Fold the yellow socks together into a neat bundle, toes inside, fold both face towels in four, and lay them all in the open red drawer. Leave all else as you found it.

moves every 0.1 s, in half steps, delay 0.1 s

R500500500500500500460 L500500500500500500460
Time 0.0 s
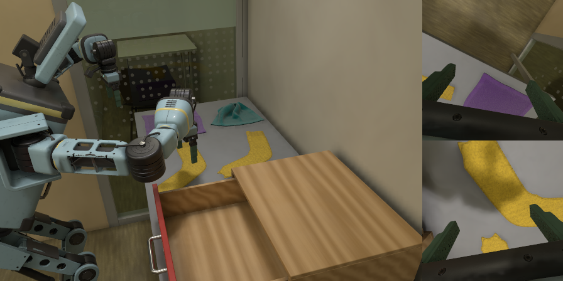C530 R471666523500600500450500587110e451623449 L393639590500600500450500587110e341599646

R497502508500502500460 L503504510500500500460
R491504523500506500460 L508512523500498500460
R480510545500514500460 L518526547500498500460
R471514568500522500460 L529540573500496500461
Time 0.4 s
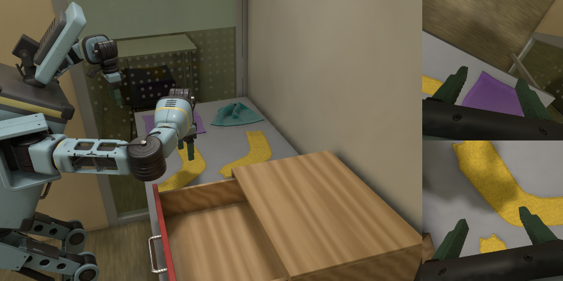C530 R469667528500600500455500589065e452624454 L395642596500600500449500586060e339602648

R465516583500526500471 L533548591500496500500
R463518589500528500500 L536550597500496500500
R461518591500528500500e498502585 L536552597500496500500e483526513
R461518591500528500500e492500586 L537552599501496498500
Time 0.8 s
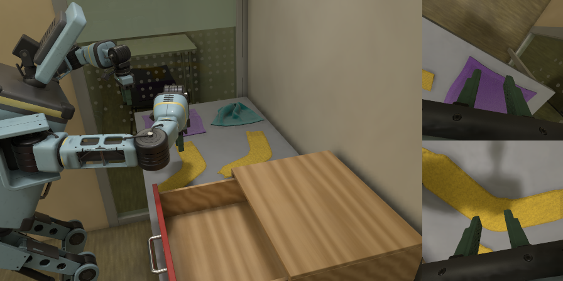C530 R460671547500600500474500597036e453625471 L403653616500600499447500585036e335609651

R461516591500528500500e487504587 L537550599501494498500
R461518591500528500500e481508588 L537552599
R462518593501528498500e475508588 L537554599503496500500
R462518593501528498500e469508587 L538552597503494500500
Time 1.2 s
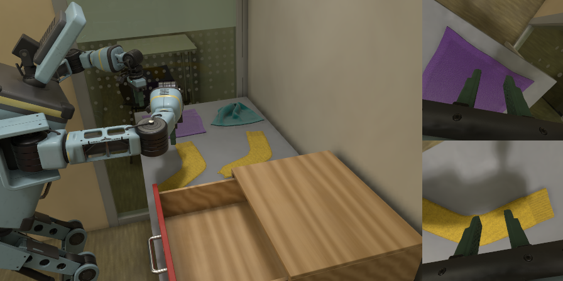C530 R452675568500600499495501600036e448626491 L411664638500600500444500583036e335615652

R461520591502528501500e464506587 L538552597
R461518591502528501500 L539550600501496498500
R463518589501528498500 L538550594501496498500
R465518583501526498500 L535546587500496500500
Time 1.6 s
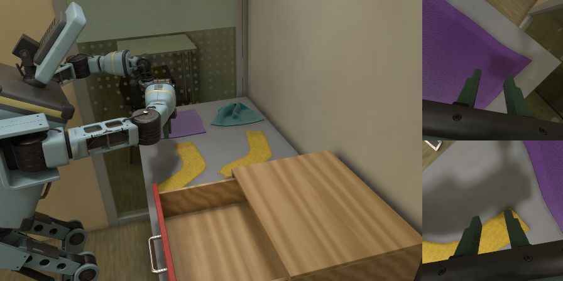C530 R444679588500600500517500599036e439628511 L419675659500600500441500580036e343620649

R471516568500520500500 L530538574500496500500
R480510548500514500500 L522526551
R489506529501508498500 L514514528
hold
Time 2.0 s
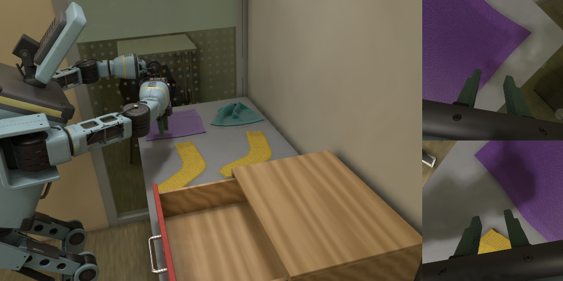C530 R439682599500600499529501596036e429629522 L424682671499600499439500579036e352624644

hold
hold
L500500500501498498500
hold
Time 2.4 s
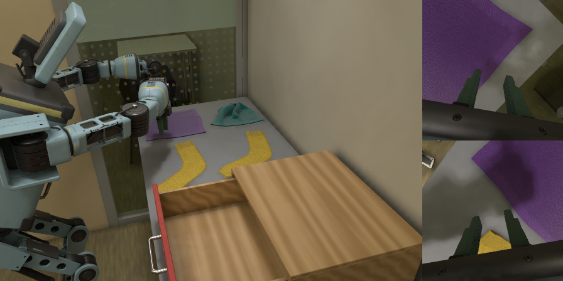C530 R439682599500600500529500596036e429629522 L424682671500600500439500579036e352624644

hold
B502500497
B507502488
B514504475
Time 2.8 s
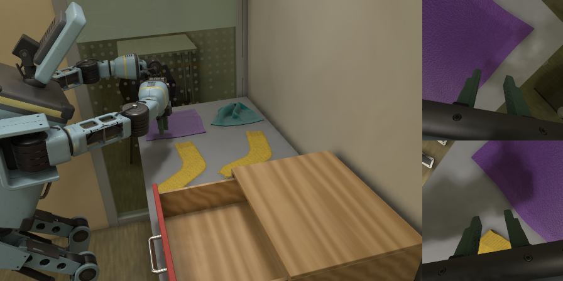C530 R441681598500600500530500595036e430629522 L427681670501600500440500580036e354624645

B522505461
B529506450
L504502501 B534507440
B538508433
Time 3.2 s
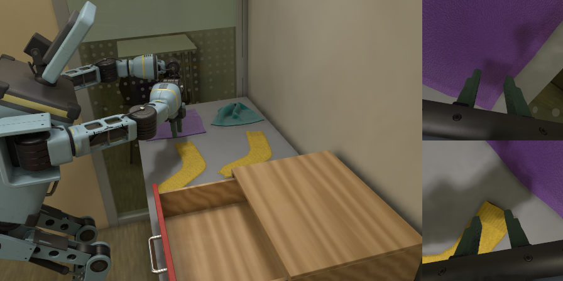C530 R462682588500600500544500590036e440629513 L459682661501600500452501588036e383624646

R500500500 B541508429
B543508427
B542508426
B540507429
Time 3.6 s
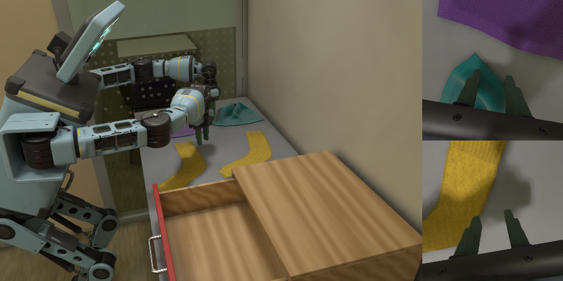C530 R490682567500600500562500578036e453629499 L504682639500600500473500596036e426624641

B537507434
B533507442
B528506451
B521504463
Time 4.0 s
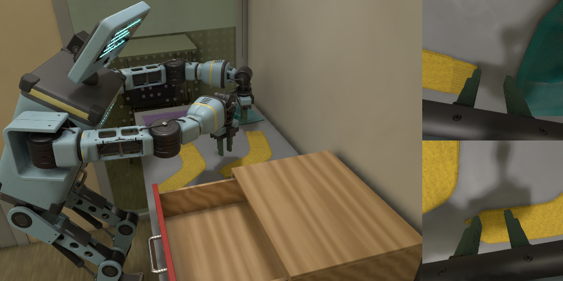C530 R509682545500600500575500566036e460629485 L536682613500600500490500600036e460624629

B513503476
B506502489
hold
hold
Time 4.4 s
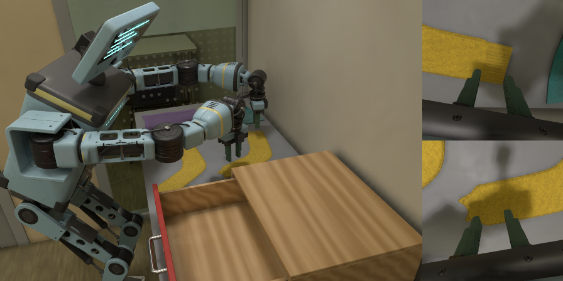C530 R513682538500600500578500562036e462629481 L543682606500600500495500600036e468624625

hold
hold
hold
hold
R500502500 L500502500
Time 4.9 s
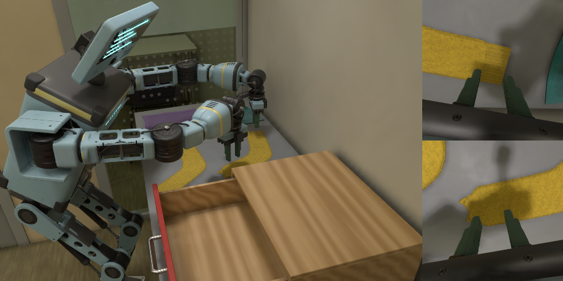C530 R513682539500600500578500562036e462629481 L543682606500600500495500600036e468624625

R500516497 L501516496
R499538494 L504536491
R499550492 L505550489500502500500
R499552492 L504554491
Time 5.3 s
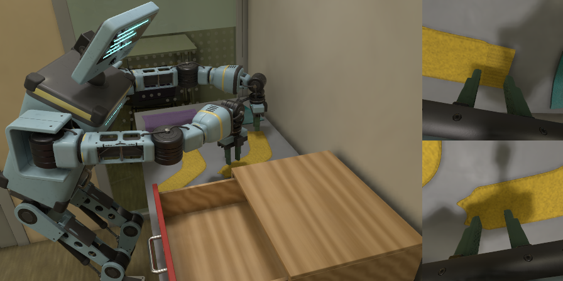C530 R513688538500600500578500562036e461632480 L544688604500600499496501600036e469627623

R499544494 L502544494
R500534497 L501534496
R500522500 L500522500502500501500
R500516500 L498520499
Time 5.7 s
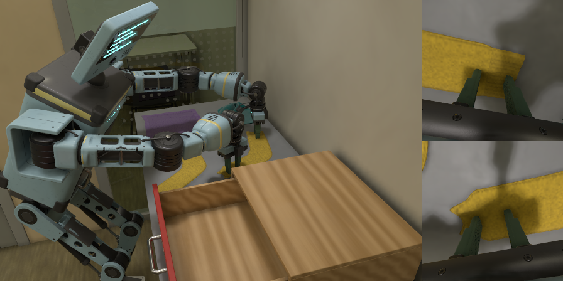C530 R513695537501600500578500562036e461636480 L544694604501600500496500600036e469630621

L498516499
R500512500 L498514499
hold
hold
R505512504502500501490 L499514494500502500490
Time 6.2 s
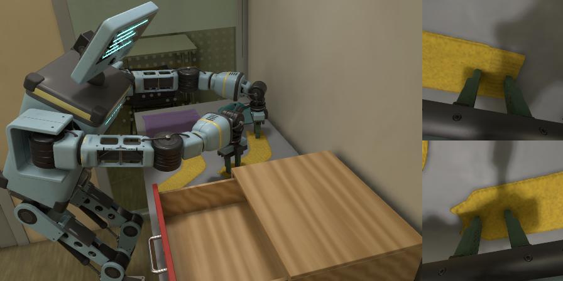C530 R513695537500600500578500562036e461636480 L544694604500600500496500600036e469630621

R508512506502500501490 L500514490500502500490
R510512507500502500490 L499514487500500503490
R510512507500502500490 L500514490500500503490
R510512507499500502490 L501514488499500502490
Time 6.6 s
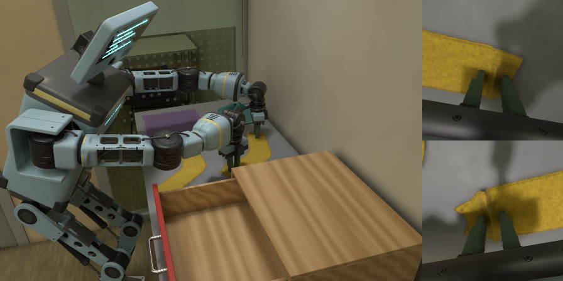C530 R514695538500600500579499562017e460636483 L544694602501600500496500600019e470630620

R509512504499500502492 L500512493500500500492
R505510504500500500495 L499512494502500501492
R503508500 L500510500500500503500
R503508500
